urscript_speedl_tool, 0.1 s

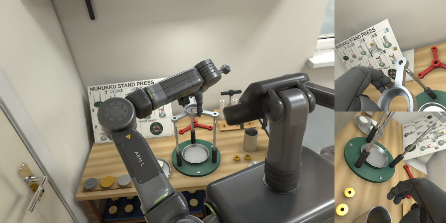R 297 659 768, 0 100 0, -97 0 24, 71, tips 15 4 124, 24 90 126, 6 90 125, -10 40 66, -21 39 59. L 40 520 738, 0 100 0, 55 0 -83, 63, tips 15 -6 124, 24 -85 125, 7 -83 125, -10 -43 56, -22 -42 51. Base. Camera 794, -6 58 82, 99 11 0

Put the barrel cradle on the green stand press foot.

speedl(in_tool([0.000, 0.000, 0.000, 0.00, 0.00, 0.00]), a=5) # right
rq_move(66) # right
set_thumb([0.000, 0.000, 0.000]) # right
set_index([0.000, 0.000, 0.000]) # right
set_middle([0.000, 0.000, 0.000]) # right
set_ring([0.000, 0.000, 0.000]) # right
set_little([0.000, 0.000, 0.000]) # right
speedl(in_tool([0.002, 0.001, 0.060, -0.01, 0.04, 0.00]), a=5) # left
rq_move(127) # left
set_thumb([0.000, 0.000, 0.000]) # left
set_index([0.000, 0.000, 0.000]) # left
set_middle([0.000, 0.000, 0.000]) # left
set_ring([0.000, 0.000, 0.000]) # left
set_little([0.000, 0.000, 0.000]) # left
set_base([0.000, 0.000, 0.00])
